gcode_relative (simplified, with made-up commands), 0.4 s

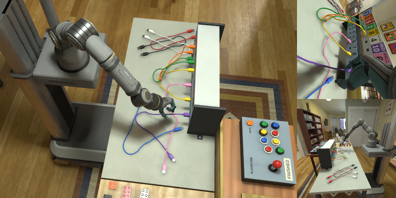R 511 -194 113, 30 -24 -92, 63 77 0, 17, tips 13 19 104, 13 60 105, 6 36 63. Base. Camera 491 -824 1262, -6 51 -86, 99 12 0

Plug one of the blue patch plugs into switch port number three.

G91 G1 X-1.9 Y-8.4 Z-1.5 A8.4 B8.2 C-18.3 S17.2
